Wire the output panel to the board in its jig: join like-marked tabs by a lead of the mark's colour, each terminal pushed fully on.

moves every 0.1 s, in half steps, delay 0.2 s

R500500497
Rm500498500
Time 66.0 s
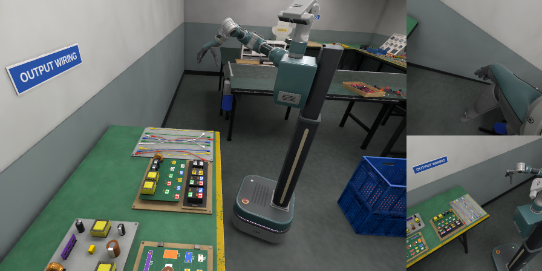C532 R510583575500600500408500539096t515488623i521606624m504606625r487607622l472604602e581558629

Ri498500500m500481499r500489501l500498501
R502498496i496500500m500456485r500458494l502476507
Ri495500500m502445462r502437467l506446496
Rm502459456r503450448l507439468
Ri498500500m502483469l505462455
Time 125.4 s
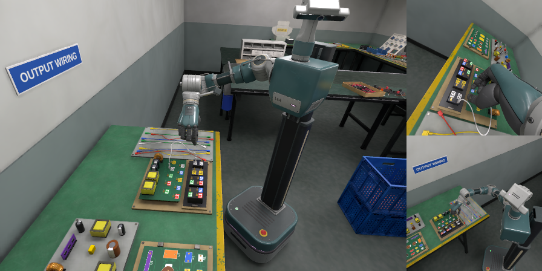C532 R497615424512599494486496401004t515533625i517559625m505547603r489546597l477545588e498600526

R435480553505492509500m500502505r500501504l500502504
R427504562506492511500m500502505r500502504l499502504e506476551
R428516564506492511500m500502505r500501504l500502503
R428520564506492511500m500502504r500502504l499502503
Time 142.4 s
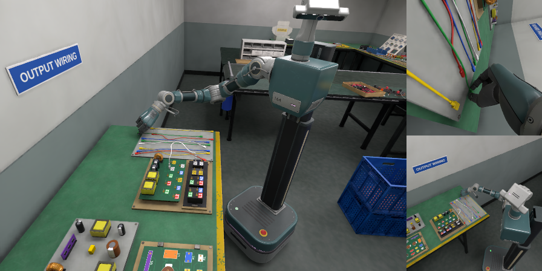C532 R426653487436576502492496400000t512536624i516558626m507545564r490543557l478542552e526623552

Rt501498500i500502500
Rt501497500i500502500
Rt501494500i499506500m500500502r500500502l501500501
Rt501496500i499505500r500498503l501499503
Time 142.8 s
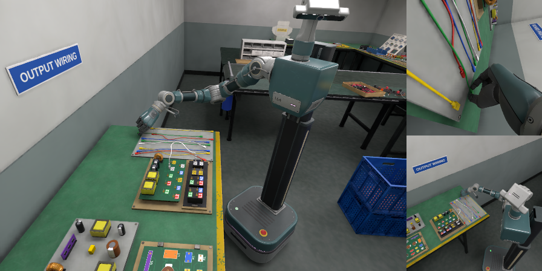C532 R426653487436577502492496400003t513534624i516560626m507544565r490542558l478541553e527623552

Rt502498500m500500502r501497504l500500503
Ri500501500m500500502r501498503l501498505
Rr500500502l501498503
Ri500499500m499500502r500500502l501499503
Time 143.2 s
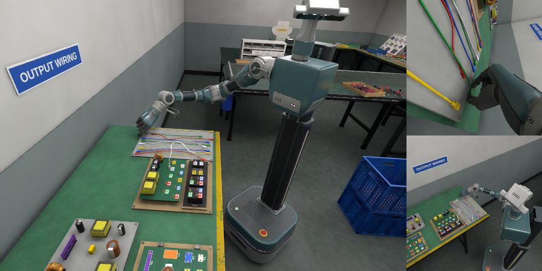C532 R426653487436577502492496400009t514530624i515565626m507544568r490539562l478540556e527623552

Rm499500502
Rm500500502r500500502
Rm500500502
Rm500500502r500501501
Rm500500502r500501501
Rm500500502
Rm500500502
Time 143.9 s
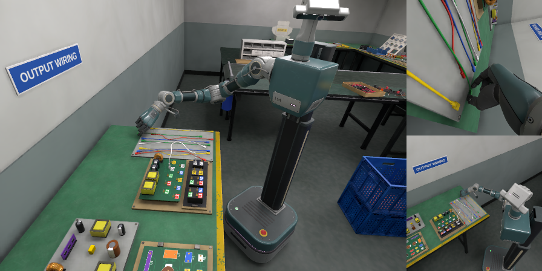C532 R426653487436576502492496400009t515530624i515564626m506544573r490540566l479539559e527623552

R502498499t500504500i500495500m500500502
R499502498t501505500i501493500
R496508498t500505500i501493500
R497506500t500505500i501493500
Rt501501500
Rt502505498i501494497m500500499
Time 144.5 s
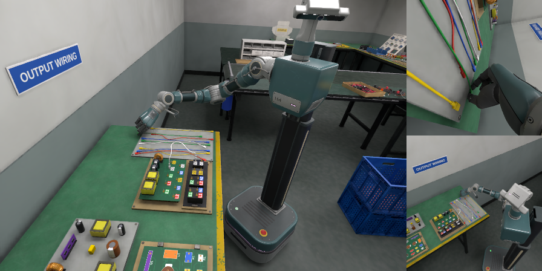C532 R425654486435576502492495400001t514534625i516558626m506544574r490540566l479539559e526623551

Rt503509497i502490496m500500497r500500497l500500498
Rt503511496i502489495l501500497
Rt502511497m500500497r500500497
Ri502489496m500500497r500500497l501501497
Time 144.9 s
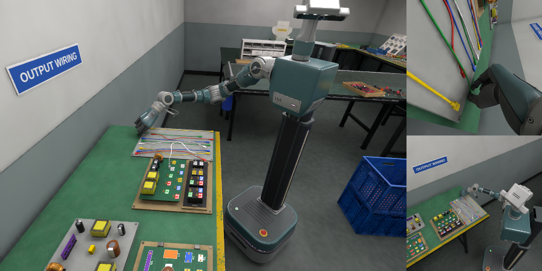C532 R425654486435576502492495400000t514535624i516556626m506544572r490540564l479539558e526623551

Rm500500497
R504500502m500500497r500500497l500500498
R507490502502496499500m500500497r500500497l500500498e500500500
R511480504502492499500
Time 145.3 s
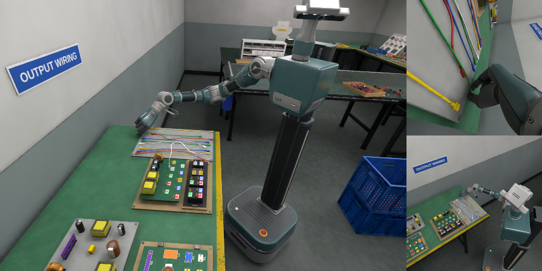C532 R425654486435576502492495400000t514536624i516556626m506544569r491540561l479540555e526623551

R519482508500480500500t502509498i501490497m500500497r499501498l500501498
R524490514500470500500t502506499i501493498
R527496515500466500500t501505499i500495499m500500499r499502500l500501500
R521496511500472500500t501505498m500500501r500501501l500500501
